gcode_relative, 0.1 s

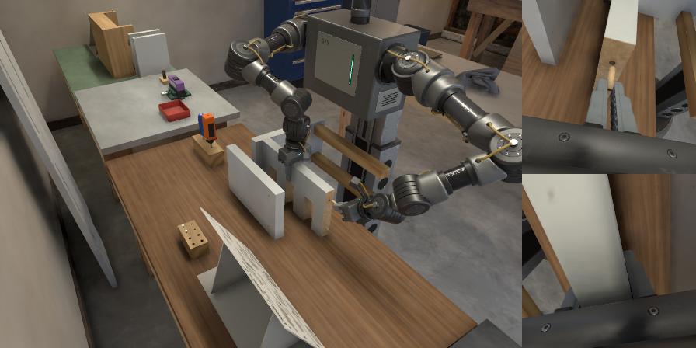R 336 63 140, 0 0 -100, 100 0 0, 35. L 335 304 169, 0 -82 -58, -100 0 0, 6. Base. Camera 997 930 937, -42 -69 -59, -85 52 -1

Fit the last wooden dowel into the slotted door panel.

T1 G91 G1 X0.0 Y0.0 Z0.0 A0.0 B0.0 C0.0 S24.9
T2 G91 G1 X0.3 Y-2.9 Z-1.9 A0.0 B0.0 C0.0 S0.0
